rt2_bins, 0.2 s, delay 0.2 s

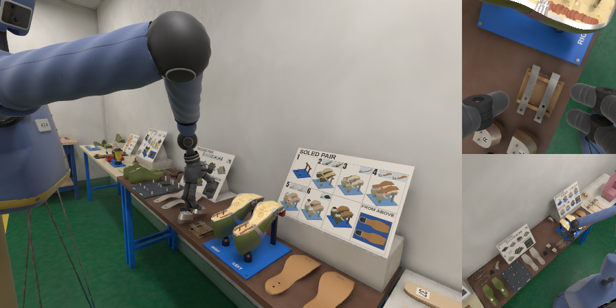R 689 -139 162, 24 2 -97, -78 -59 -21, 64, tips 0 -44 170, 15 43 172, -15 42 172. Base. Camera 464 -1004 537, 36 91 -19, 93 -37 3

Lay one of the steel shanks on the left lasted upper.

0 125 134 101 128 142 117 147 128 128 128 128 128 128 128 128 128 128 128 128
